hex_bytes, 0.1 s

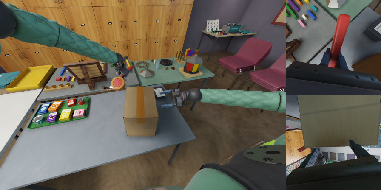R 130 523 515, -96 26 7, -3 16 -99, 100. L -155 496 779, 8 86 50, 73 29 -62, 22. Base. Camera 751, 0 68 73, 100 0 0

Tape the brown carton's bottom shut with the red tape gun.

8E08258367A67CB8701897808498AD79576B87AFFF800800800
